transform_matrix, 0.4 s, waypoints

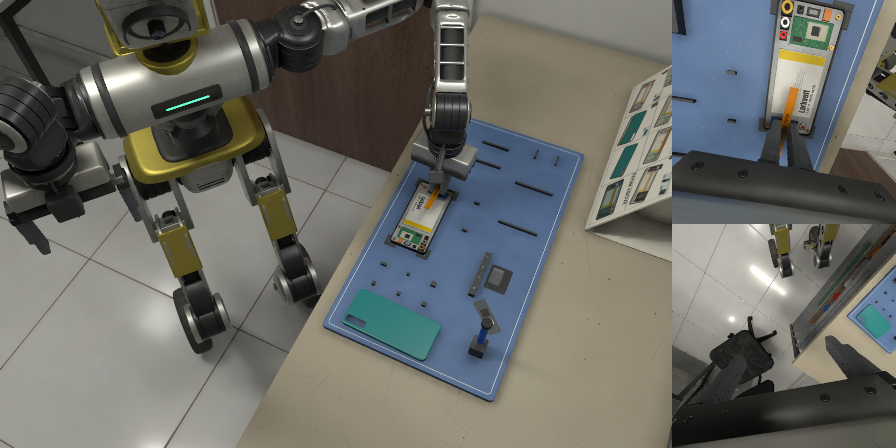R 359 -183 381, 0 0 -100, 0 100 0, 110. L 284 404 45, 0 1 -100, -80 -59 0, 10. Base. Camera 910 -45 1059, -52 19 -83, 40 92 -4
right matrix: -1.000 0.000 0.003 0.359 0.000 1.000 -0.003 -0.183 -0.003 -0.003 -1.000 0.381; gripper: 0.110
left matrix: 0.595 -0.804 -0.005 0.284 -0.804 -0.595 0.007 0.404 -0.008 0.000 -1.000 0.045; gripper: 0.010
base: 0.000 0.000 0.000

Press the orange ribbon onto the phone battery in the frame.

right matrix: -1.000 0.000 0.002 0.359 0.000 1.000 -0.002 -0.183 -0.002 -0.002 -1.000 0.381
left matrix: 0.642 -0.767 -0.003 0.318 -0.767 -0.642 0.000 0.367 -0.002 0.003 -1.000 0.039; gripper: 0.008
